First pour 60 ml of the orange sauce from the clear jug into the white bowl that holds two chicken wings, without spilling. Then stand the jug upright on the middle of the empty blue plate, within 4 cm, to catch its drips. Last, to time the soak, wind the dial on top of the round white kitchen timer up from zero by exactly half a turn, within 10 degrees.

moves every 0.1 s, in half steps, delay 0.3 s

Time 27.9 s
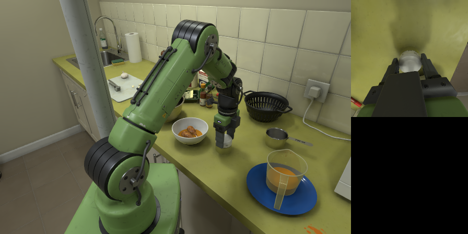C532 R539634414500600500430500429060e509530377

hold
R498498498502500500520
hold
hold
hold
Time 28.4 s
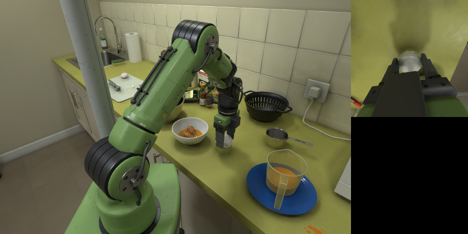C532 R539634414500600500430500429060e509530377

hold
hold
R498494498500500500514
R496482499
R496464499
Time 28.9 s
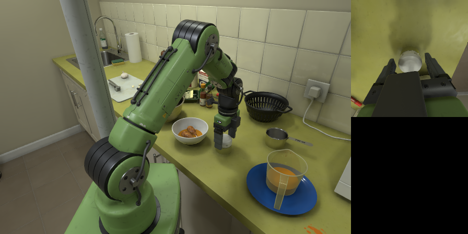C532 R539634414500600501430500429080e509530377

R494434499505500493500
R496410497514500484500
R493402493529500472500
R493410491538500463500
R491424491538500463500
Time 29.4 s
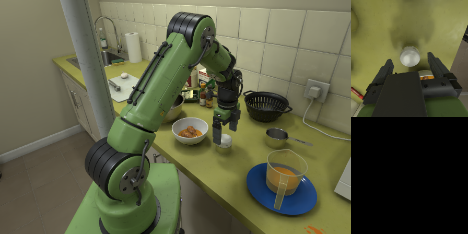C532 R539622414505600505430507429094e504522372

R493440493531500470500
R496466497518500482500
hold
hold
R500498498
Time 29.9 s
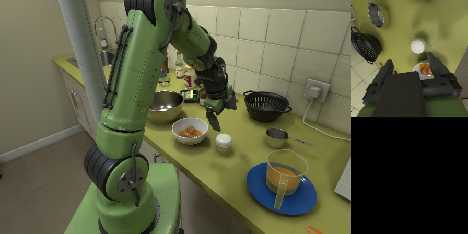C532 R537605412531590532437544436094e489507357

hold
hold
hold
hold
hold
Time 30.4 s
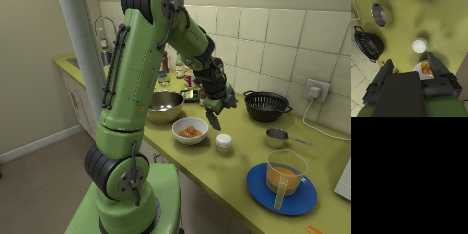C532 R537605413531589532438545436094e489507357

hold
hold
hold
hold
hold
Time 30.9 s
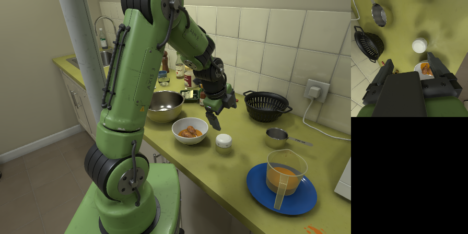C532 R537605413531589532437545436094e489507357

hold
hold
hold
hold
hold
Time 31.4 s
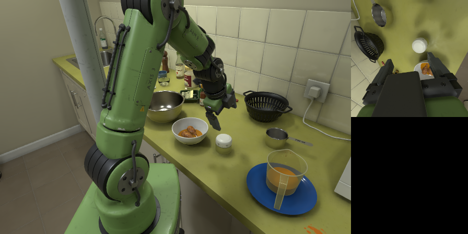C532 R537605413531589532437545436094e489507357

done
